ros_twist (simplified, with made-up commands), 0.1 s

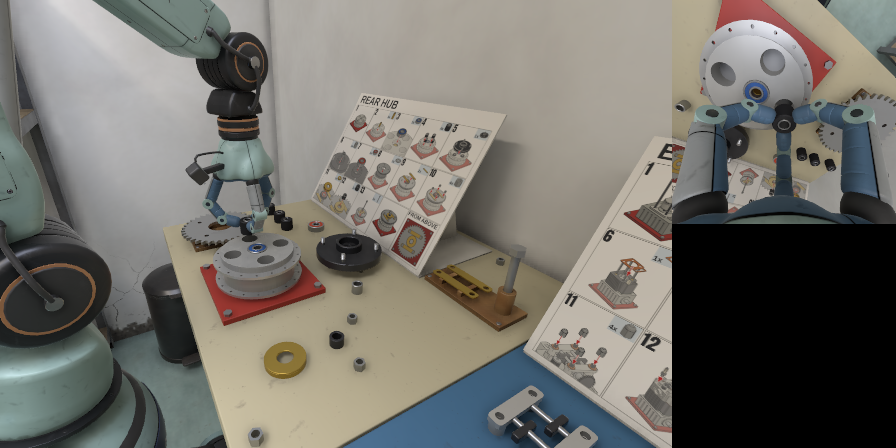R 234 70 87, -1 0 -100, 0 100 0, 21, tips 0 -19 132, 16 9 131, -15 9 132. Base. Camera 66 -462 345, 49 76 -42, 84 -54 1

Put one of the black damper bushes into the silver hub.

twist: {linear: {x: -0.001, y: 0.000, z: -0.021}, angular: {x: 0.00, y: 0.00, z: 0.00}}
gripper: {position: 0.006}
thumb: {thumb_x: 0.000, thumb_y: 0.000, thumb_z: 0.000}
index: {index_x: 0.000, index_y: -0.012, index_z: 0.005}
middle: {middle_x: 0.000, middle_y: 0.000, middle_z: 0.000}
cmd_vel: {linear: {x: 0.000, y: 0.000}, angular: {z: 0.00}}
